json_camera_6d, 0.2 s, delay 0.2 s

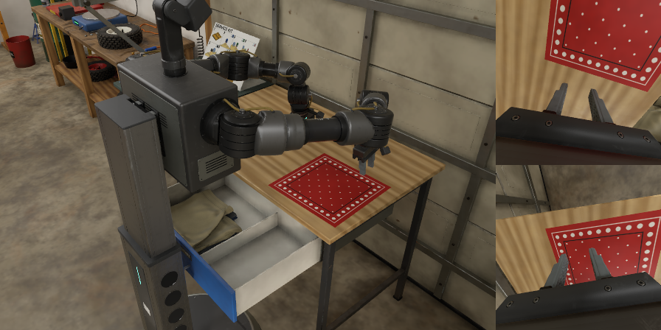R 432 10 1616, 15 74 65, -70 55 -46, 41. L 222 -110 1799, 15 74 66, -71 54 -45, 41. Base. Camera 1226, -3 -83 -56
{"right": {"position": [0.432, 0.010, 1.616], "rotation": [0.695, 0.390, -0.604, -0.703, 0.546, -0.457], "gripper": 0.041}, "left": {"position": [0.222, -0.110, 1.799], "rotation": [0.690, 0.395, -0.606, -0.708, 0.544, -0.451], "gripper": 0.041}, "base": [0.000, 0.000, 0.000]}

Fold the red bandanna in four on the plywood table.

{"right": {"position": [0.433, 0.038, 1.635], "rotation": [0.696, 0.390, -0.604, -0.702, 0.546, -0.457], "gripper": 0.041}, "left": {"position": [0.223, -0.082, 1.818], "rotation": [0.690, 0.395, -0.606, -0.708, 0.544, -0.451], "gripper": 0.041}, "base": [0.000, 0.000, 0.000]}
